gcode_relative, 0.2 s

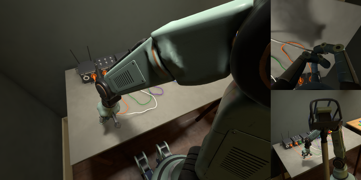R 310 214 78, 10 22 -97, 39 89 24, 14, tips 0 29 103, 8 -3 129, -8 -1 130. Base. Camera 48 179 589, 56 -25 -79, -41 -91 0

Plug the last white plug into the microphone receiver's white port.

G91 G1 X33.8 Y8.2 Z10.8 A0.5 B-0.3 C-9.9 S10.0
